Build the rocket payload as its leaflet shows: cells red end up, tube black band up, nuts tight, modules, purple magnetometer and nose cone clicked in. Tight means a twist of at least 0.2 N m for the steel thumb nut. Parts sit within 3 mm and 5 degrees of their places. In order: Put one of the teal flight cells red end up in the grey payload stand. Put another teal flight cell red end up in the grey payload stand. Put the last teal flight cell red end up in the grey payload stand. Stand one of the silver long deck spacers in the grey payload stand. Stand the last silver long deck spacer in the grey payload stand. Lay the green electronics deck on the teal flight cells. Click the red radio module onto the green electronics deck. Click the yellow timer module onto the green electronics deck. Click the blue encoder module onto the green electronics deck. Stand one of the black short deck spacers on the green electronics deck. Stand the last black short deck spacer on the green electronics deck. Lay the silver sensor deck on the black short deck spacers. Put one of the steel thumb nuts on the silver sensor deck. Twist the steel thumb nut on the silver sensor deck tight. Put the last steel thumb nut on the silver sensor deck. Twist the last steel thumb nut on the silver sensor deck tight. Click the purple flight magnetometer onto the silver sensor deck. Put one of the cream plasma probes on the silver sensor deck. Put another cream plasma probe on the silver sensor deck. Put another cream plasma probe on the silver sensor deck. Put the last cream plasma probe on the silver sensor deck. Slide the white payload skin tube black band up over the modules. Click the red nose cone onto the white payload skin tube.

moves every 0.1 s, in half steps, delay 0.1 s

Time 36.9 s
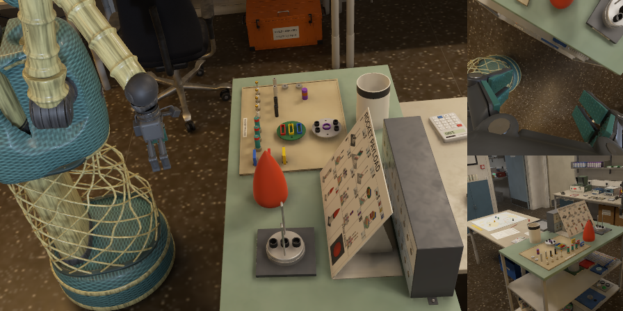C541 R417763556501600500517499402112e347636626

hold
R498496501
R498486501e500486500
R500470500e502470499
R500458500e500458500
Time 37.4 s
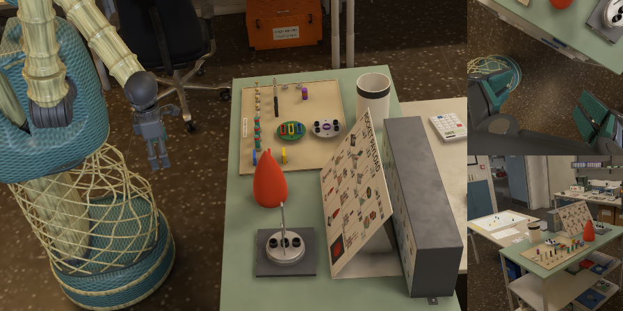C541 R416760556501600500517500402112e346633626

R500450503e497456502
R500446503e495456504
R500452500e498458501
R500458500e500460500
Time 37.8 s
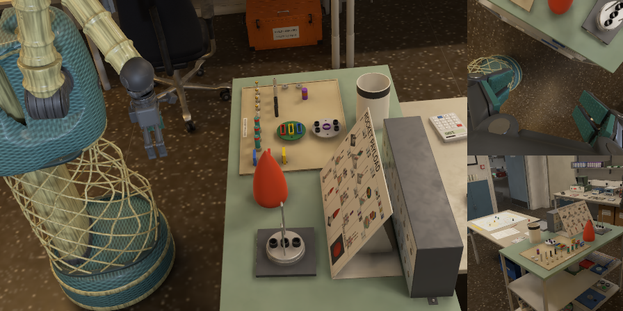C541 R416749556501600500517499402112e346623627

R500460500e500460500
R500460500e500460500
R498460501e502460499
R500460503e502458499
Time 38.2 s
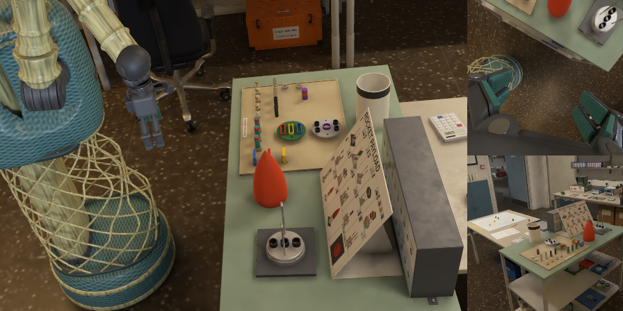C541 R416740556501600500517500402112e346615627

R501458502e500456500
R500458500e500458500
R500464500e503460498
R498476501e506464495
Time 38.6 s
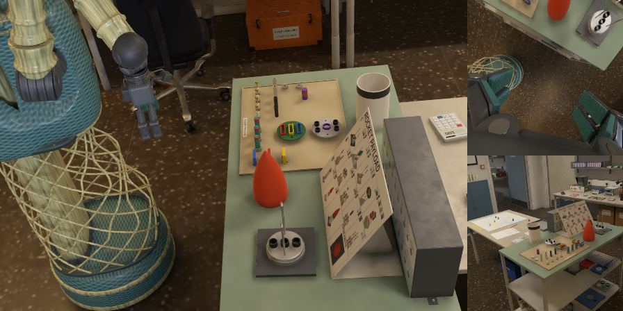C541 R416732556501600500517500402112e346606626

hold
R500498500
hold
hold
